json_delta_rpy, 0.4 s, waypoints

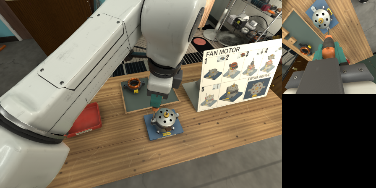R 698 95 264, 1 1 -100, -91 42 0, 31. Base. Head -12 56. Camera 512 181 577, 55 -11 -83, -20 -98 0

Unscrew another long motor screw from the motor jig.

{"arm": {"position": {"x": -2.3, "y": -0.6, "z": -2.3}, "rotation": {"roll": 0.0, "pitch": 0.1, "yaw": 54.8}, "grip": 0.00}, "head": {"pan": 0.1, "tilt": 0.0}}
